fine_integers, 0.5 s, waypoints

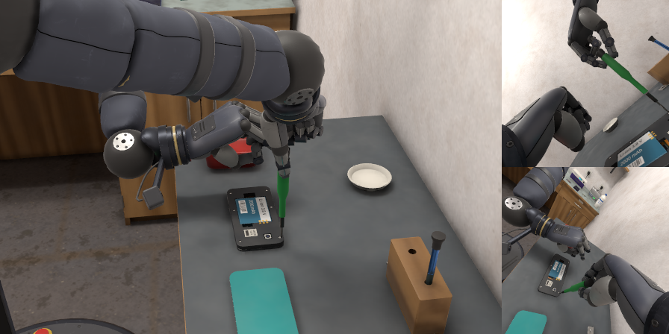R 499 -156 1019, 7 5 -100, -2 100 5, 1, tips 13 38 124, 15 62 125, 7 45 62, -10 43 56, -21 40 52. L 490 -36 961, 83 26 -49, -51 2 -86, 0, tips 21 -44 81, 17 -48 124, 6 -44 74, -10 -40 66, -23 -38 60. Base. Camera 509 -868 1489, -6 83 -56, 100 7 -1
49913,-15626,101909,-298,30721,768,62,1349,3781,12393,1530,6219,12492,666,4469,6230,-992,4263,5634,-2103,4018,5240,48989,-3579,96133,-16185,14229,-6585,0,2113,-4398,8062,1718,-4793,12443,605,-4372,7411,-1019,-4041,6640,-2262,-3835,6011,0,0,0

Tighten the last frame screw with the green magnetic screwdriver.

49833,-15720,102363,-440,30731,758,0,1664,5560,11723,1828,4258,11783,663,4428,6305,-1046,4209,5666,-2040,4015,5268,49002,-3599,96122,-16183,14231,-6582,0,2108,-4390,8055,1682,-4777,12503,593,-4388,7480,-993,-4032,6613,-2261,-3835,6003,21,-9,-2
